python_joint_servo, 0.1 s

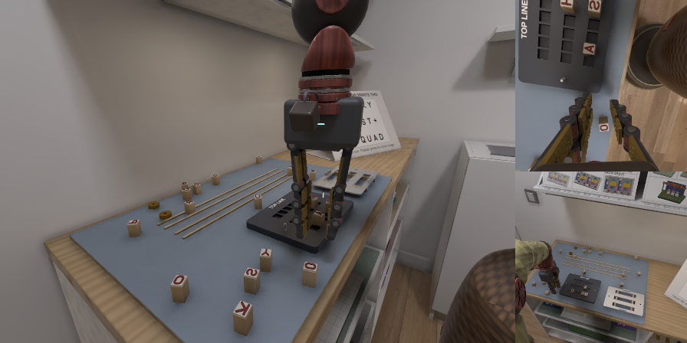R joints -49 -12 28 113 -2 51 106, 298 301 76, 1 -2 -100, -83 -56 0, 28. Torso joints 91. Camera 68 533 261, 83 -47 -31, -50 -86 -3
arm.servo_j([-0.859, -0.213, 0.492, 1.977, -0.029, 0.889, 1.851])
arm.gripper.move(0.028)
torso.move(0.091)

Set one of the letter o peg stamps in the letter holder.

arm.servo_j([-0.944, -0.190, 0.494, 1.955, -0.006, 0.881, 1.870])
